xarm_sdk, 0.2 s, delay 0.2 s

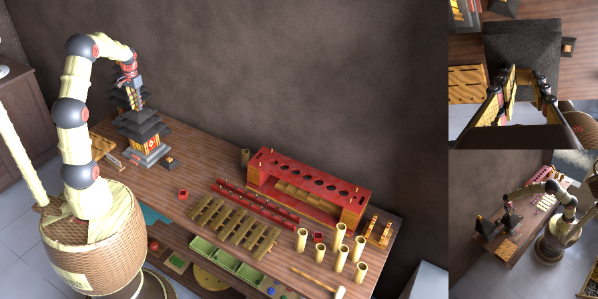R 619 148 320, 0 0 -100, -22 -98 0, 25. Base. Camera -657 -854 1422, 68 29 -67, 37 -93 -2
arm.set_servo_cartesian([619.2, 147.8, 319.8, -179.9, -0.1, -12.5])
arm.set_gripper_position(162)
base.move(0.0, 0.0, 0.0)

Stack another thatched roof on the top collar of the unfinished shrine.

arm.set_servo_cartesian([619.2, 147.1, 320.0, -179.9, -0.1, -12.5])
arm.set_gripper_position(260)
